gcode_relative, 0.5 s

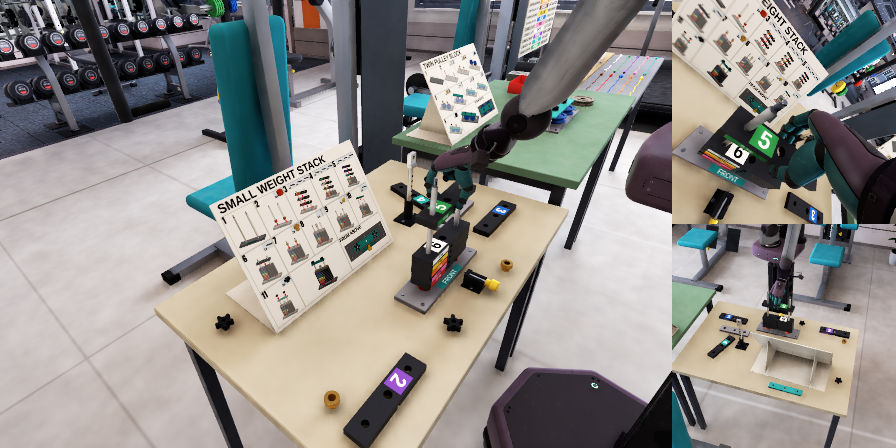R 417 239 214, 6 -11 -99, 98 18 4, 40, tips 15 19 125, 25 73 126, 7 73 125, -10 43 56, -22 42 51. Base. Camera 7 860 640, 66 -51 -56, -64 -77 -5

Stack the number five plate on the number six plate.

G91 G1 X-0.8 Y-0.5 Z-63.8 A0.0 B0.0 C0.0 S25.1
